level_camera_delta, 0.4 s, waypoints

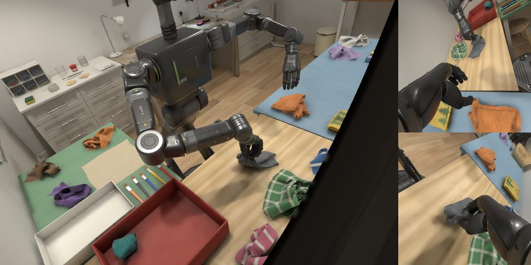R 79 726 676, -11 98 -16, 59 19 79, 2, tips 18 42 122, 21 60 126, 4 58 124, -12 54 122, -28 57 109. L 330 616 1014, -3 100 -8, 32 8 94, 44, tips 15 -17 124, 21 -76 126, 4 -77 125, -13 -77 122, -28 -79 109. Base. Camera 1619, -11 64 76, 99 17 0

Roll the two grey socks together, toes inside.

R460520470490496507498t499513495i499488496m500497499r500501500l500500500 L499500500499500500499t500500500i500500500r500500500l500500500 B500500500
